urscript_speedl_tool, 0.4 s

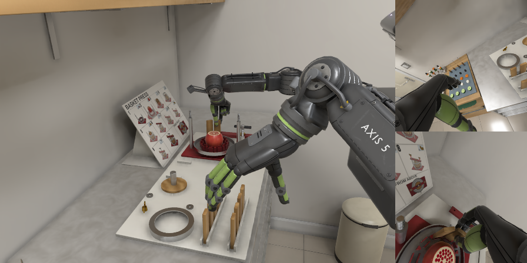R 69 494 1275, 1 100 -1, 29 1 96, 10, tips 14 33 124, 23 58 125, 6 58 125, -10 43 56, -22 42 51. L 75 308 441, 1 100 1, 100 0 -9, 96, tips 15 12 123, 21 -106 124, 4 -106 125, -13 -107 122, -28 -104 102. Base. Camera 626, -1 39 92, 100 4 0

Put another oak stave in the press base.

speedl(in_tool([0.000, -0.001, -0.001, 0.00, 0.00, 0.00]), a=5) # right
rq_move(216) # right
set_thumb([0.000, 0.000, 0.000]) # right
set_index([0.000, 0.004, 0.000]) # right
set_middle([0.000, 0.007, 0.000]) # right
set_ring([0.000, -0.006, 0.011]) # right
set_little([0.001, -0.004, 0.008]) # right
speedl(in_tool([0.000, 0.000, 0.000, 0.00, 0.00, 0.00]), a=5) # left
rq_move(0) # left
set_thumb([0.000, 0.000, 0.000]) # left
set_index([0.000, 0.000, 0.000]) # left
set_middle([0.000, 0.000, 0.000]) # left
set_ring([0.000, 0.000, 0.000]) # left
set_little([0.000, 0.000, 0.000]) # left
set_base([0.000, 0.000, 0.000])
